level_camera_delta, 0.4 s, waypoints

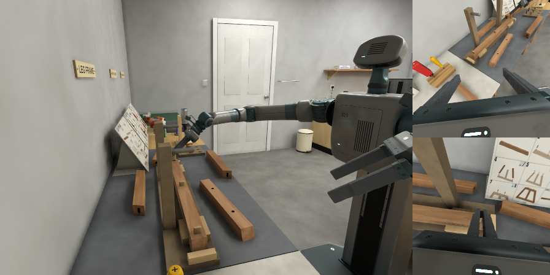R -188 401 1176, -71 68 -18, -25 0 97, 9. L 292 233 457, -68 64 36, 51 6 86, 128. Base. Camera 514, 0 26 97, 100 1 0

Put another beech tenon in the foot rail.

R500508499500500500491 L500500500 B500500500
